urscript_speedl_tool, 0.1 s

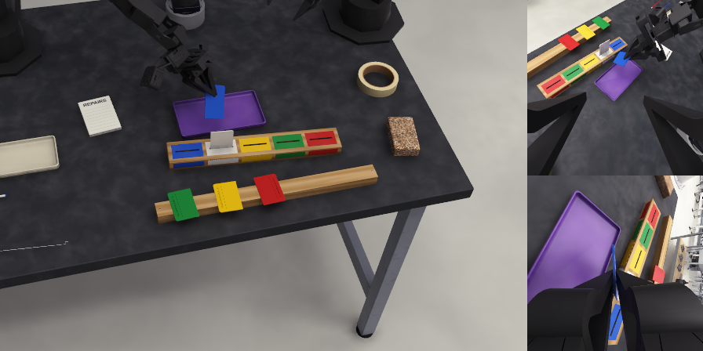R -28 1227 1186, 60 75 -26, 54 -63 -56, 1. L 122 1076 1307, -42 79 -45, -81 -11 57, 66. Camera 1326, 6 79 61, 100 -7 0

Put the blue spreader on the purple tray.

speedl(in_tool([0.075, -0.057, 0.081, -0.15, -0.19, -0.55]), a=5) # right
rq_move(255) # right
speedl(in_tool([0.000, 0.000, 0.000, 0.00, 0.00, 0.00]), a=5) # left
rq_move(0) # left
